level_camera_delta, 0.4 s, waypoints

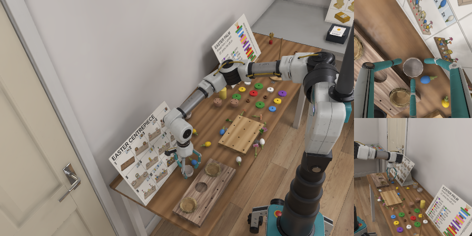R -85 1351 991, 0 100 0, 19 0 98, 73, tips 0 -43 199, 37 22 199, -37 21 199. Base. Camera 1388, -7 70 71, 100 10 0

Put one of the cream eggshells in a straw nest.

R500501500500500500490t500505500i496497500m504498500 B500500500
